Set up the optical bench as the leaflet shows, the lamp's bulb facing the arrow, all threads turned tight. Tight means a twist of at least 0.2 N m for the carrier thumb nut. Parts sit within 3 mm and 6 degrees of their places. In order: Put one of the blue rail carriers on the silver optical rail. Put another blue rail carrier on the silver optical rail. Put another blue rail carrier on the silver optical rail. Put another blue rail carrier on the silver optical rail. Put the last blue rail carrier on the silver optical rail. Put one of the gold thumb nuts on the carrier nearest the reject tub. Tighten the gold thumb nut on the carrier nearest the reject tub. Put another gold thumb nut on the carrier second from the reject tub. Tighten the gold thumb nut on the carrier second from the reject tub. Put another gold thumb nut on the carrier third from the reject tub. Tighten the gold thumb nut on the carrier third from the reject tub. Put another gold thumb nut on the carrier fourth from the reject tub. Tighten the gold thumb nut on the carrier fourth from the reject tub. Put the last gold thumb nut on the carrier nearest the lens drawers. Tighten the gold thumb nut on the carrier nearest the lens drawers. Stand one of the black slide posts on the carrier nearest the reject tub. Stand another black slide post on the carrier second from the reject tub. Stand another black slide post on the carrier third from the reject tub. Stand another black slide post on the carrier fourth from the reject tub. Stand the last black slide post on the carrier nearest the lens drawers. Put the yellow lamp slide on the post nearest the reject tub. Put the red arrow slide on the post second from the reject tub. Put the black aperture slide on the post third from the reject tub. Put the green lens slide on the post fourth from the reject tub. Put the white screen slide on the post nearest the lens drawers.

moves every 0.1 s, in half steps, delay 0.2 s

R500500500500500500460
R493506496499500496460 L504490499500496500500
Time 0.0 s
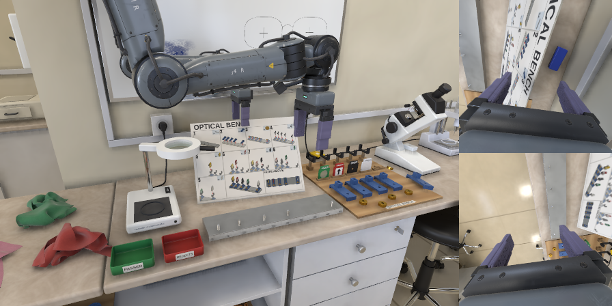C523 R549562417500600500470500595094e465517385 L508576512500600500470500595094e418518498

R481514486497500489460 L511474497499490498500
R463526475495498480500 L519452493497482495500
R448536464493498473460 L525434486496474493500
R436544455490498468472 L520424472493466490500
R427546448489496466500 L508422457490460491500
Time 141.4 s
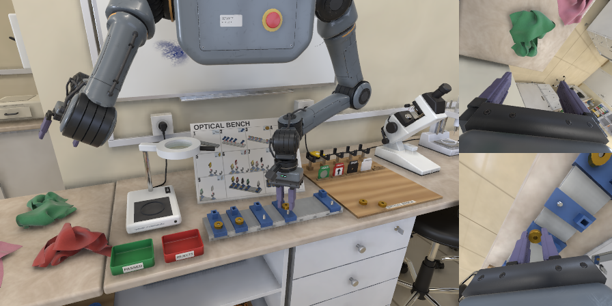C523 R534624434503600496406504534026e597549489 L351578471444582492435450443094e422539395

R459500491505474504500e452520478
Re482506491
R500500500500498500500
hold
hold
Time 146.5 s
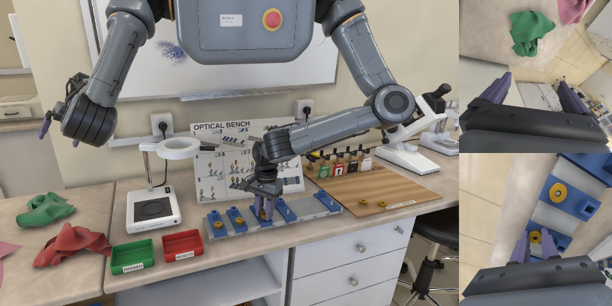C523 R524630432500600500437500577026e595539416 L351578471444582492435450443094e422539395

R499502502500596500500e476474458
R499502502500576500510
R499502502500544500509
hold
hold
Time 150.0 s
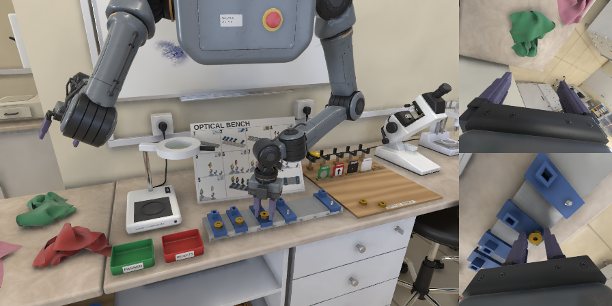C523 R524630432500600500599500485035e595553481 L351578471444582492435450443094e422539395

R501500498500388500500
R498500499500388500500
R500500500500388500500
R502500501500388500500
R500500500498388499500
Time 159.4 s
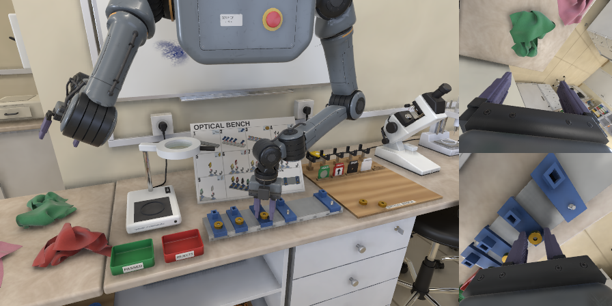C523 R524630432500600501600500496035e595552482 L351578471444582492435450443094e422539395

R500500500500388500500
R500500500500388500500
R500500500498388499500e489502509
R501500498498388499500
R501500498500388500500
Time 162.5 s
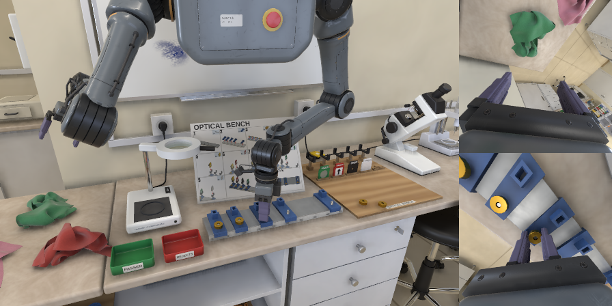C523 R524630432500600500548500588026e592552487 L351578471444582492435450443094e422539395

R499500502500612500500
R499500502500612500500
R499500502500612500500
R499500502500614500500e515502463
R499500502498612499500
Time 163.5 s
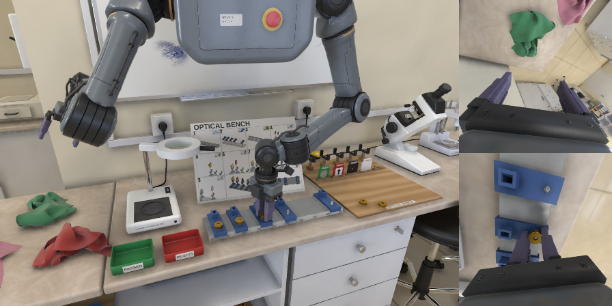C523 R524630432500600500545500411026e597553470 L351578470444582492435450443094e422539395

R499500502498612499500
R499500502498612499500
R499500502500612500500
R499500502500612500500e505486423
R499500502500612500500
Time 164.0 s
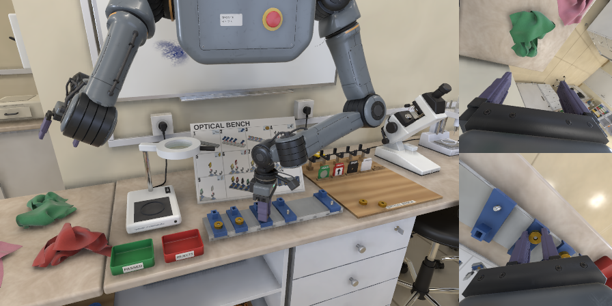C523 R524631432500600500442500418026e600551449 L351578471444582492435450443094e422539395

R499500502500612500500
R499500502500612500500e497476431
R499500502500612500500
R499500502500612500500e489474437
R499500502500612500500
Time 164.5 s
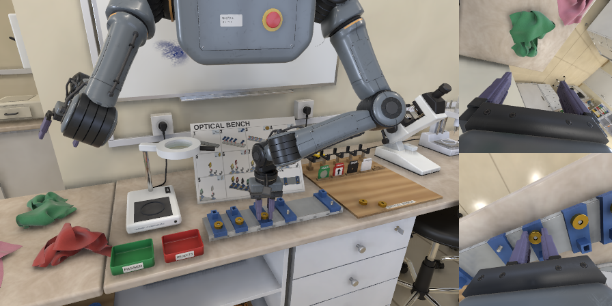C523 R524631432500600500401500512026e599545429 L351578471444582492435450443094e422539395

R499500502500614500500e482470439
R498498499500616500500
R496498499500614500500e475468443
R496498499500610500500
R498500501500596500500
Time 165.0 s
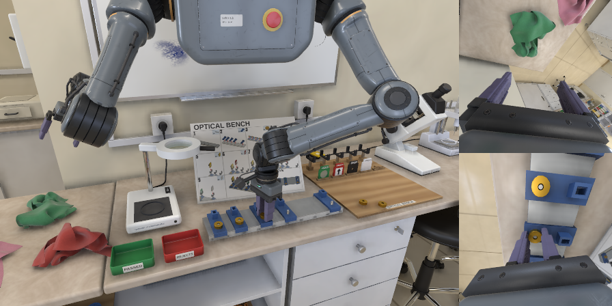C523 R524631432500600500464500593027e594537412 L351578471444582492435450443094e422539395

R499500502500578500500e476478466
R502498501501546498500
hold
R499498502500502500500
hold
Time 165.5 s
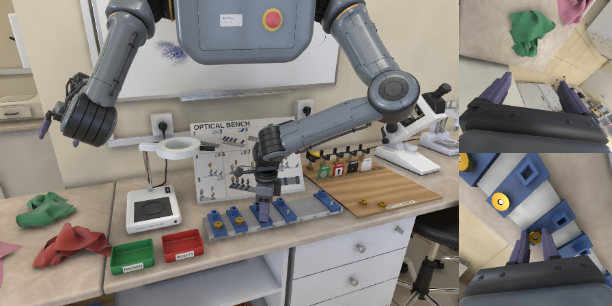C523 R524631432500600500521500598026e589532405 L351578471444582492435450443094e422539395

R499498502500500500510
hold
hold
hold
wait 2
R501498498
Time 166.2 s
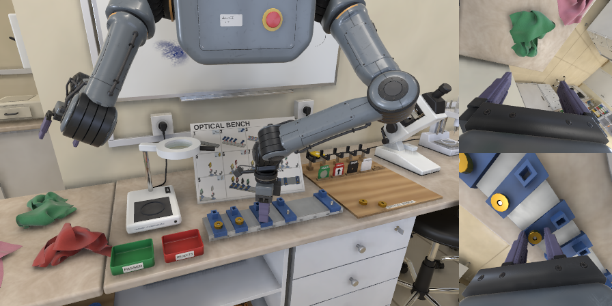C523 R524630432500600500521500598036e589532405 L351578471444582492435450443094e422539395

R504482499500496500500
R512464501500490500500
R539468509500468500500
R570482516500444500500
R592492522500430500500e610486558
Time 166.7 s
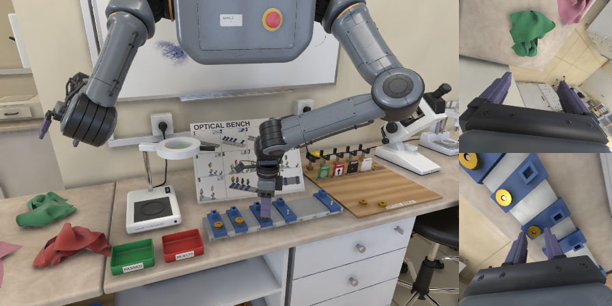C523 R527625433500600500510500600036e594530405 L351578471444582492435450443094e422539395

R599496524500426500500e620476575
R603498525500422500500e620462584
R604500523500422500500e614450590
R604500523500422500500
R603500525500422500500
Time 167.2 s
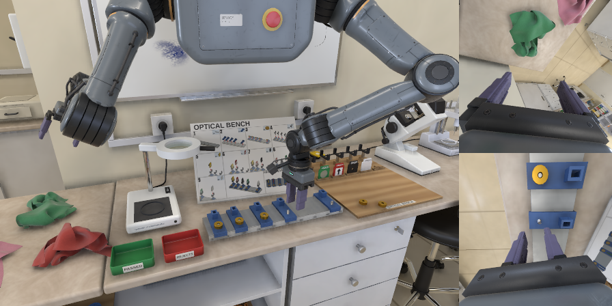C523 R555624439500600500442500581036e625521425 L351578471444582492435450443094e422539395

R604500523499424502500
R604500523498424501500
R604500523500422500500
R603500525500422500500
R604500521498424499500
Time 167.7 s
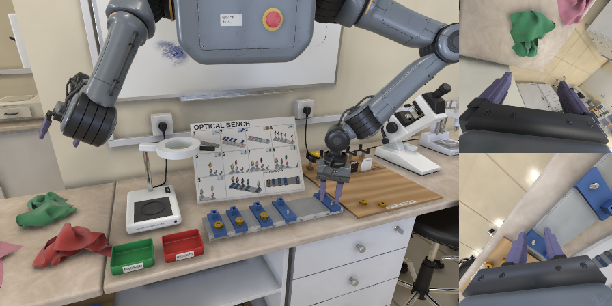C523 R584623445500600500402500519036e645503451 L351578471444582492435450443094e422539395

R606502524500424500500
R603502525500422500500
R602502522500422500508
R598506521500426500500
R592510520500430500500
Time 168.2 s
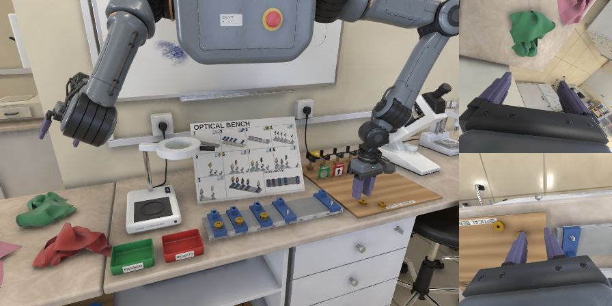C523 R613624451500600500415500447036e649488468 L351578471444582492435450443094e422539395

R570510516500444500500
R547508511500462500500
R524506505500482500500
R508502502
hold
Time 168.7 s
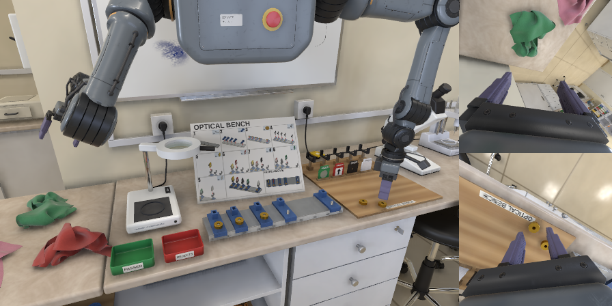C523 R630626454499600500447500415044e650485471 L351578471444582492435450443094e422539395

R498500501501500498500
hold
R500500500
hold
hold
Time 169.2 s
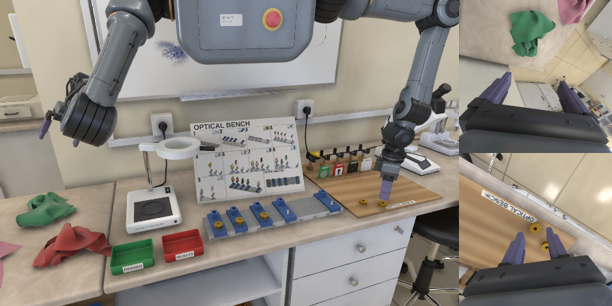C523 R629626454500600500447500415044e650485471 L351578471444582492435450443094e422539395

hold
R500522500
R500544500
R496548499
R498538499
R500520500
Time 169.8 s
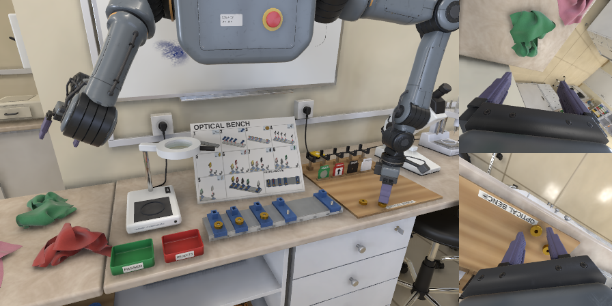C523 R630632454500600500447500415044e649491466 L351578471444582492435450443094e422539395

hold
hold
R502500501500500500460
R500500500500500500460
R500500500500500500460
hold
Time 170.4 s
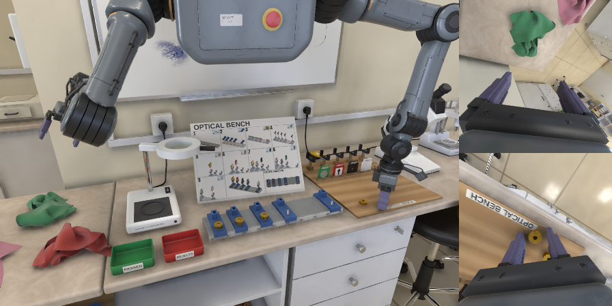C523 R630636454500600500447500415044e648493465 L351578471444582492435450443094e422539395

hold
R500500500500500500467
hold
hold
hold
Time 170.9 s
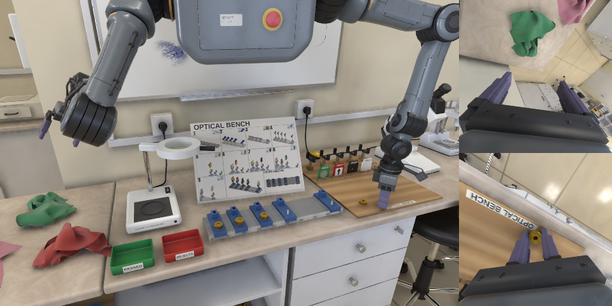C523 R629636454500600500447500415026e648493465 L351578471444582492435450443094e422539395

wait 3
R485484496500488500500
R467470493498470499500
R443466488496448499500
R420468482494430498500
R408470478491422495500
R406474480489420495500
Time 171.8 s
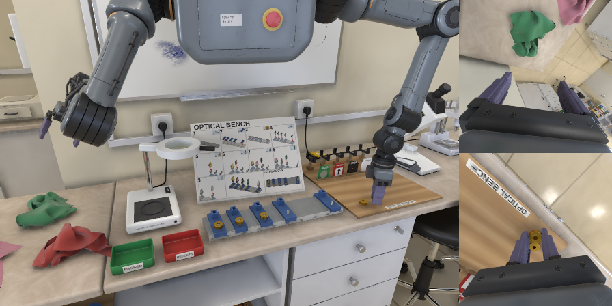C523 R618629452502600498482498402026e649491467 L351578471444582492435450443094e422539395

R407480478487420496500
R405486475482422497500
R401492476480422498500
R398498478481420501500
R398500478482420505500
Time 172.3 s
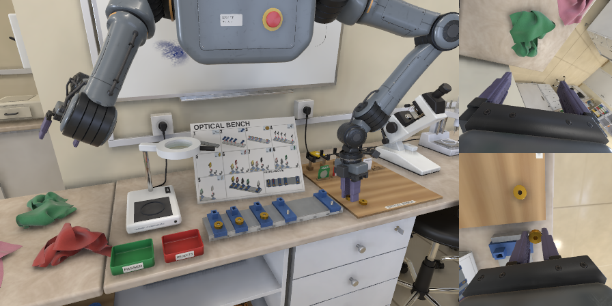C523 R591624446511599487554484418026e646503460 L351578471444582492435450443094e422539395

R398500478485422508500
R395500481492422514500
R395500481497424518500
R415500486501438517500
R436500490506452514500e451556569
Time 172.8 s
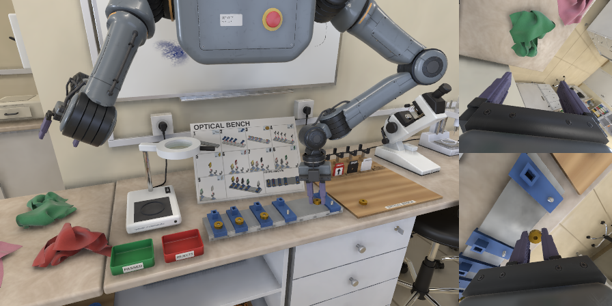C523 R562624440512598486597486479026e634525460 L351578471444582492435450443094e422539394

R447500489508458515500e445554563
R449500490508458515500e436554559
R452500493511462511500e424554562
R462500495510470509500e426544556
hold
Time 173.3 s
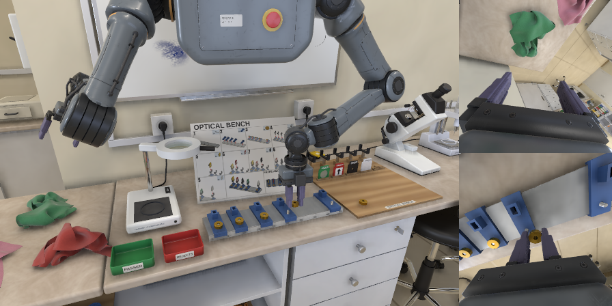C523 R546624439502600497598499520026e617541478 L351578471444582492435450443094e422539395

R499500498502496501500
hold
hold
R498500499
R500504500
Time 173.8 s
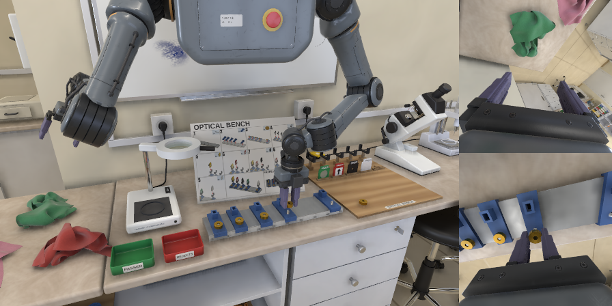C523 R544624438500600500596500527026e611544483 L351578471444582492435450443094e422539395

R500512500
R501518498
R502516499
R500514500
R499514502
